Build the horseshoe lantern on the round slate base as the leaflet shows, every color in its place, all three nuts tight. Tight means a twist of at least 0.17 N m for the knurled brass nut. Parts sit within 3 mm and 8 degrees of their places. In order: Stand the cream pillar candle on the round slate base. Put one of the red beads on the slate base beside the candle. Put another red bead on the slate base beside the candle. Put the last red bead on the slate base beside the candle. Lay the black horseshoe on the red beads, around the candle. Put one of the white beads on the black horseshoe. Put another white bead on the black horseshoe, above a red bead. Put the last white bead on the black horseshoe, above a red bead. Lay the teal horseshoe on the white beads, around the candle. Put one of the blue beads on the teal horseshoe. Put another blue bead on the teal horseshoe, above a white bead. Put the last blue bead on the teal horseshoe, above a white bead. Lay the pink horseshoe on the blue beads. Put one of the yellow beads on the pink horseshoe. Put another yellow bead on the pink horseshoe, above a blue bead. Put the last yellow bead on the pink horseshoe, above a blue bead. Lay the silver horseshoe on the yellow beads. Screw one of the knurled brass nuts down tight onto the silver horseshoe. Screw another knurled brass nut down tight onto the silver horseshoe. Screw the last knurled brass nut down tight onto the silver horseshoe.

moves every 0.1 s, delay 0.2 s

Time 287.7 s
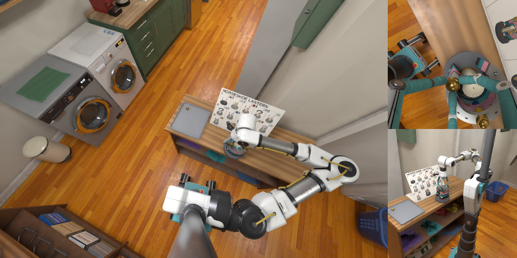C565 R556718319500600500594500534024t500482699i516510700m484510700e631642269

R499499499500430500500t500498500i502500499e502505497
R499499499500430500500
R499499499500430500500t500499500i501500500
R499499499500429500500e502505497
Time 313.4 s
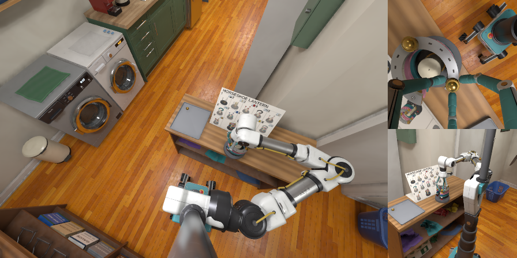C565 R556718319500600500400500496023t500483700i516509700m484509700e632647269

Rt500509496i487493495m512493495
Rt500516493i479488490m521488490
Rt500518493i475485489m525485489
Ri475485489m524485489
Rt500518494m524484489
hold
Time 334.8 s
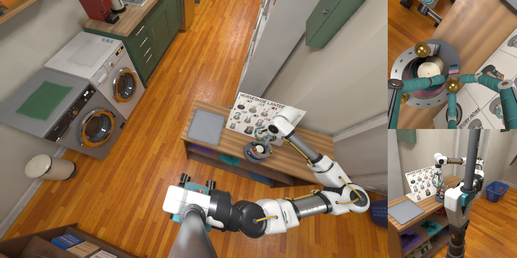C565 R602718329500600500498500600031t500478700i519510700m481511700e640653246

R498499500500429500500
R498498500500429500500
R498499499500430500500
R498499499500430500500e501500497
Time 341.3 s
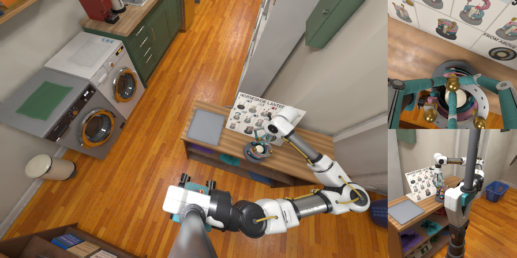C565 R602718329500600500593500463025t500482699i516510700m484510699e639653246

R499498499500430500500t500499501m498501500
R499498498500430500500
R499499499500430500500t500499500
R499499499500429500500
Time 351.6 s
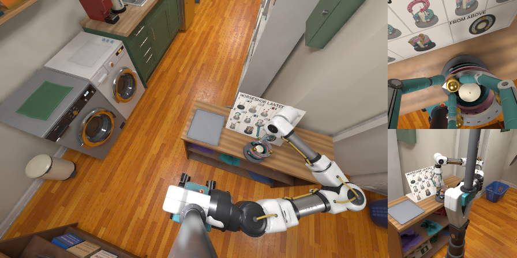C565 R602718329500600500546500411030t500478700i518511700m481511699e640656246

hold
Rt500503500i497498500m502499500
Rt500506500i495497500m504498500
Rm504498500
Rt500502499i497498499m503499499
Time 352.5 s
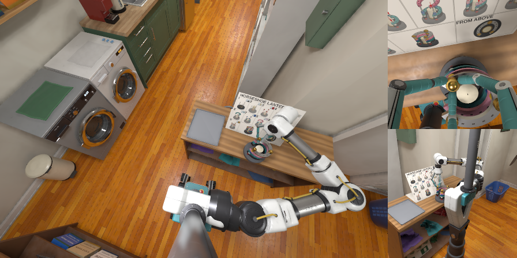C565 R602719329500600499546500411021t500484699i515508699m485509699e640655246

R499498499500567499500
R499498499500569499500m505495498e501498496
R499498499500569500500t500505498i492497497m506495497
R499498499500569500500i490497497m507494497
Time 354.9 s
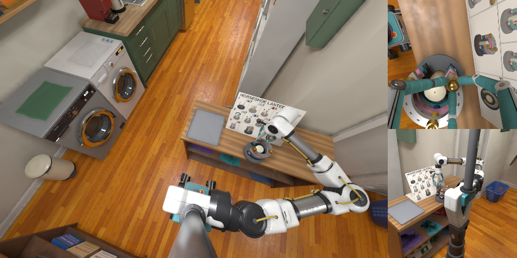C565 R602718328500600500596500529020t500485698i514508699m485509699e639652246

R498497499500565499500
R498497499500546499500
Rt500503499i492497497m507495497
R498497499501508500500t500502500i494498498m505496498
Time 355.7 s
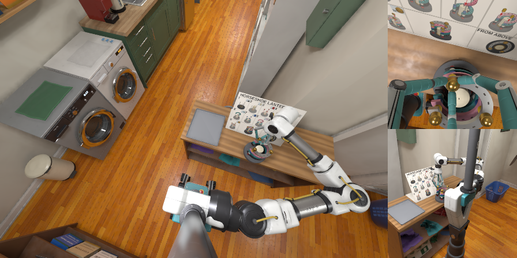C565 R602717329500600500580500440021t500484699i515508699m485508699e639653245

R498498499500480500500t500499500i501500500m500501500
R498498499500470500500t500498500i501500500m499501500
R499498499500454500500t500497500i502500500m499501500
R499498499500441500500t500497500i502500500m498501500
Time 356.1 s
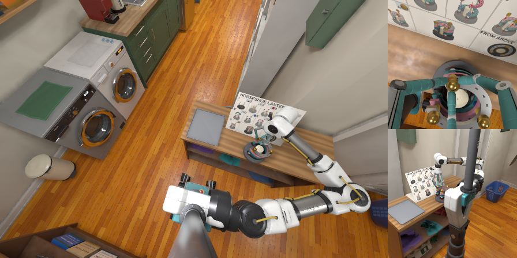C565 R602718329500600500588500452023t500484699i516510700m484508699e639652246

R499499499500433500500t500497500e501500496
R499498498500431500500m499501500
R499499499500430500500t500498500i501501500
R499499499500429500500m500501500
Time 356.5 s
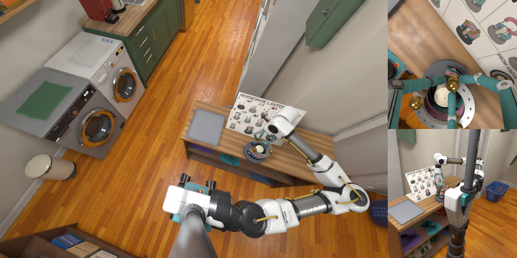C565 R602718329500600500598500520028t500480699i518510700m482509699e639653246

R499499499500429500500m499501500
R499499499500429500500e501500497
R499498499500429500500
R499498499500429500500
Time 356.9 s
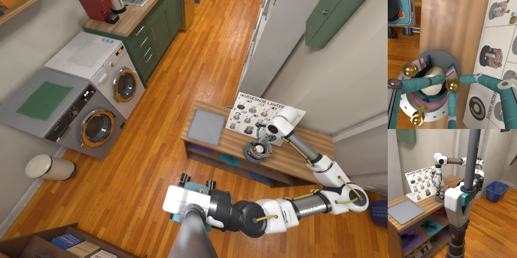C565 R602718329500600500549500587031t500478699i519511700m481511699e640654246

R499498499500429500500
R499499499500430500500e500500499
R499499499500430500500
R499499500500429500500
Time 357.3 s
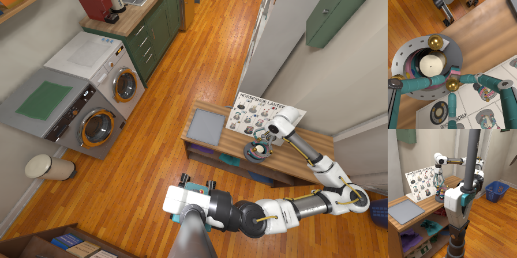C565 R602717328500600500466500594031t500478699i519511700m481511699e640653245

R499499500500429500500
R499499500500429500500e501500497
R499499500500429500500
R499498500501429500500
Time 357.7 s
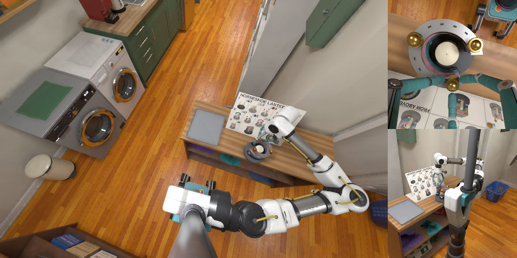C565 R602718329500600499407500536031t500478699i519511700m481511699e640654246

R498499500500430500500
R498499500500430500500
R498499500500429500500e501500497
R498500499501429500500
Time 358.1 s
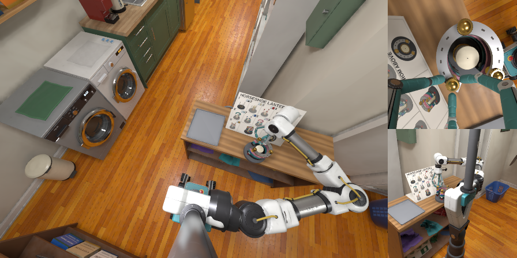C565 R602718329500600500411500454031t500478699i519511700m481511699e640654246

R499499499501429500500
R498499499500430500500
R498499499500429500500e500500499
R498499499500433500500
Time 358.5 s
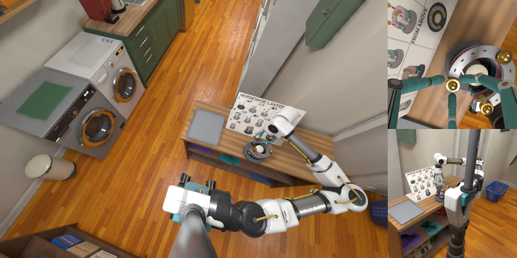C565 R602718329500600500477500403031t500478699i519511700m481511699e640655246

R498499499501453500500
R498499499500476500500
hold
hold
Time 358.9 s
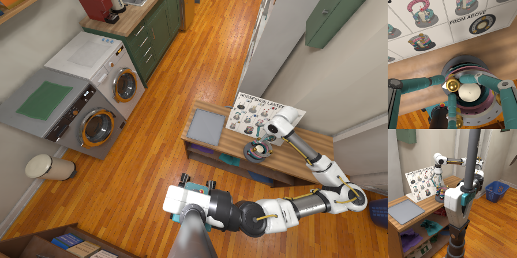C565 R602719329500600500546500411031t500478699i519511700m481511699e640655246

hold
Rt500502500i497498499m502499500
R499499499t500504500i495497499m504498500
Ri496497500
Rt500504500i501500500m504498500
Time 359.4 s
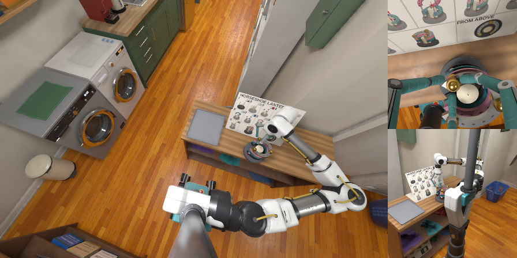C565 R602719329500600499549500413028t500479699i517510699m482510699e640655246

Rt500504500m504498500
Rt500501500i497498499m502499499
Rt500506498i488494497m509495497
Rt500511496i482490494m516491494
Rt500513495i482490493m517490493
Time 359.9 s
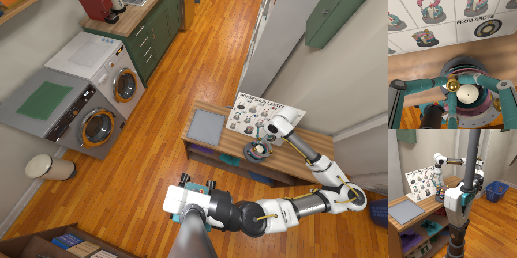C565 R602719329500600499549500413020t500484699i515508699m486508699e639655246

Rm517490493
Rt500511496
hold
R499498499501504500500
R499498499501524500500
R499498499500547499500
R499498500500564500500i482493494m516489493e500499499
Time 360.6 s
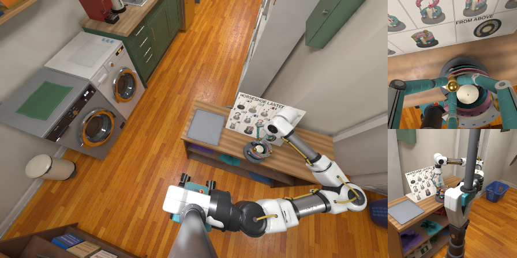C565 R602719329500600500541500409018t500485698i515507699m486508699e640655246

R499498500500570500500
R499498499500572500500
R499498499500572500500t500513496i480491492m519487492
R499498499500572499500t500515495i477489491m521486491e501498497
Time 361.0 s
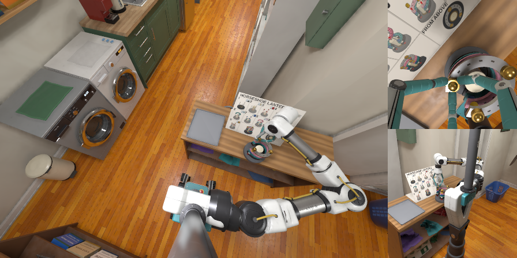C565 R602719329500600500463500407018t500485698i514507699m486508699e640655246

R499498499500572499500t500517494i475488490m524485489
R499498499500572500500
R499498499500572500500m524484489
R499498499500572500500e501499496
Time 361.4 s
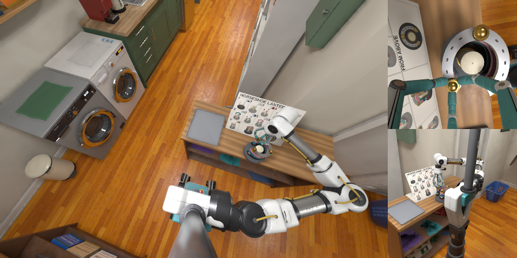C565 R602718329500600500405500468018t500485698i514507699m486508699e640654246

R498498499500571499500
R498498499500563500500
R498498499500554500500t500510497i482494494m516488493
R499498499500548500500
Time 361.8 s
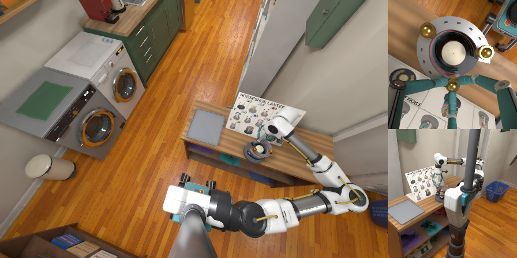C565 R602719329500600500413500549018t500485698i514507699m486508699e640654246

R498498499500546500500
R498498499500545500500t500512496i480494492m517487492e500497499
R498498499500545500500t500514495i477493491m519485491
R498498499500545500500t500516494i474493489m521482489
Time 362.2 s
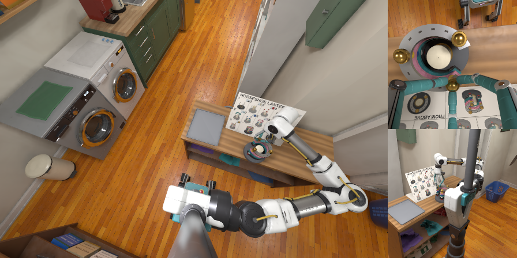C565 R602719329500600500454500589018t500485698i515506699m487509699e640654245

R498498499500545500500t500517494i472493489m521481489
R498498499500545499500i471494489m521480489
R498498499500543499500i471496489m520478489
R498498499500535500500
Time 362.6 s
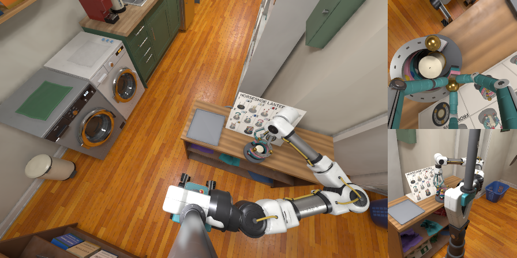C565 R602718329500600500506500600018t500486698i516504699m488510699e639654245

R498498499500526500500i470499489m519475488
R498498499500519500500i470499490m517475489
R498499499500495500500i470499490m516473489
hold
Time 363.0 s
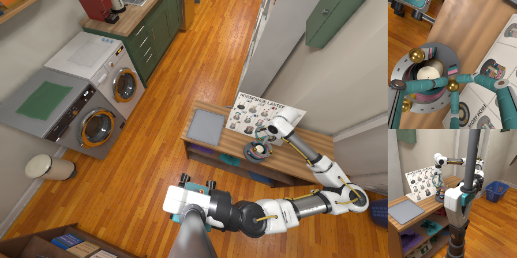C565 R602718329500600500540500592018t500485698i514506699m489511698e639654246

Ri472496490m515472489
Ri475493490
hold
Rt500511496i484495494m513487493
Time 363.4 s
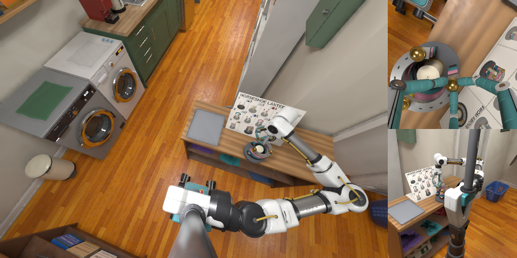C565 R602718329500600500531500595018t500485698i513509699m488511699e639654245

Rt500503499i496499499m503496499
Rt500499500i500501500m499500500
Rt500498500i501501500m499500500
Rt500498500i501501500m498500500
Rt500498500i501501500m498500500
R499498499t500493500i506503500m492502500
Rt500490501i509504500m489503500
Ri508503500m491502500
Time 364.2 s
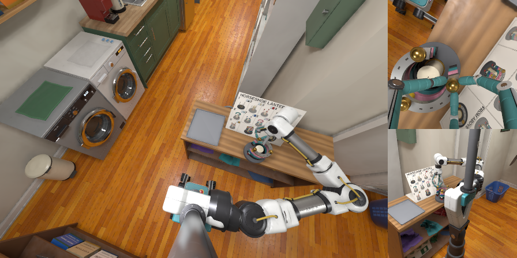C565 R602718329500600500531500595027t500480698i516511699m484513699e640654246

Rt500496501
R499495499i502500500
R499483499t500499500
R501470496
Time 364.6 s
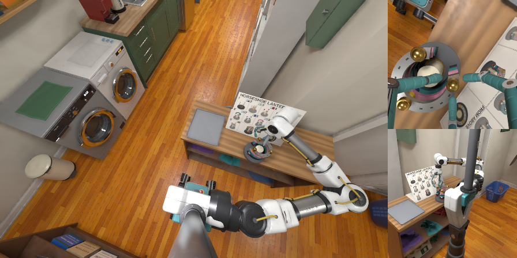C565 R602718328500600500531500595044t500472699i524514699m475515699e640654245

R507458486
R515456473
R524466459
R531479449
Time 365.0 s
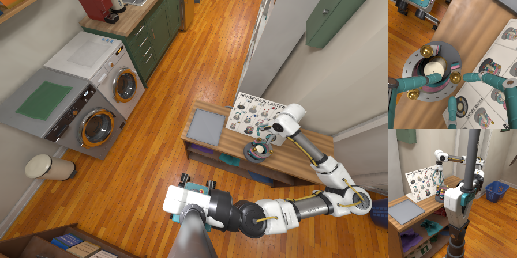C565 R605706324500600500531500595045t500471699i525514699m475515699e640651241

R535491443
R536496442
R536498441
R534498443
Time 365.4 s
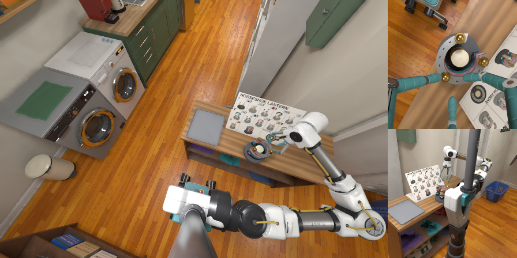C565 R617701307500600500531500595045t500471699i525514699m475515699e641652221

R531499448
R527499455e488507451
R520499466e490508464
R514498476
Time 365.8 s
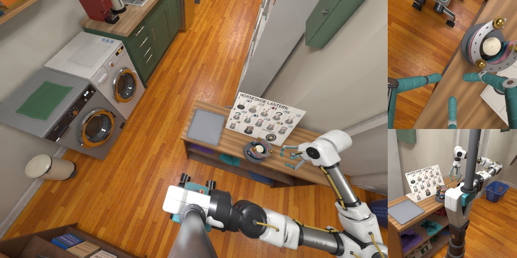C565 R629701289500600500531500595045t500471699i525514699m475515699e637654201

hold
R502499495
hold
hold
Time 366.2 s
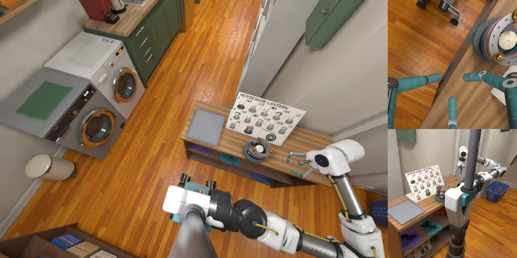C565 R632701283500600500531500595045t500471699i525514699m475515699e635656195

hold
hold
hold
hold
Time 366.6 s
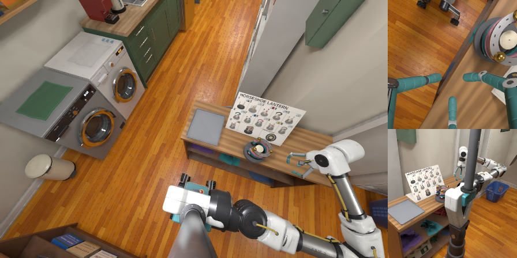C565 R633701283500600500531500595045t500471699i525514699m475515699e635656195

hold
hold
hold
hold
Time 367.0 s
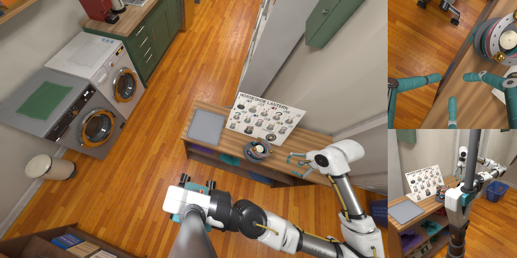C565 R633701283500600500531500595045t500471699i525514699m475515699e636656195

done
